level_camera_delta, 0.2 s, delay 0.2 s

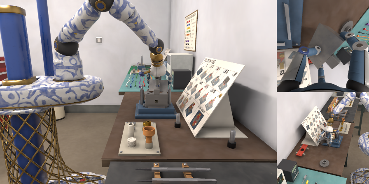R 113 226 1092, 11 85 51, 18 -52 83, 68, tips 0 -3 142, 57 24 148, -56 22 147. Base. Camera 337, 0 24 97, 100 1 0

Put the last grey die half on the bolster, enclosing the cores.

R491486487509558496485t500521484i452482491m547483490 B500500500
